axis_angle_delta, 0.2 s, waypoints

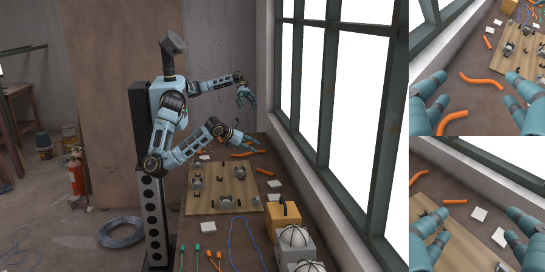R 406 -268 250, 67 44 -60, 61 -78 11, 75, tips 19 -45 131, 19 47 131, -19 47 131, -19 -47 131. L 482 309 277, 17 -75 -64, -91 -37 19, 75, tips 19 45 131, 19 -47 131, -19 -47 131, -19 47 131. Base. Camera 233 -1665 832, -1 94 -35, 100 -1 -6

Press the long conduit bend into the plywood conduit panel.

right position: 0.1 0.0 0.0; rotation: 0.48 -0.87 -0.10 0.1; gripper: 5.8; thumb: 0.0 0.8 0.0; index: 0.0 -1.0 0.0; middle: 0.0 -1.0 0.0; ring: 0.0 1.0 0.0
left position: 2.0 5.0 -9.0; rotation: 0.96 0.07 0.28 15.0; gripper: 4.7; thumb: 0.0 -1.2 0.0; index: 0.0 1.7 0.0; middle: 0.0 1.7 0.0; ring: 0.0 -1.7 0.0
base: 0.0 0.0 0.0
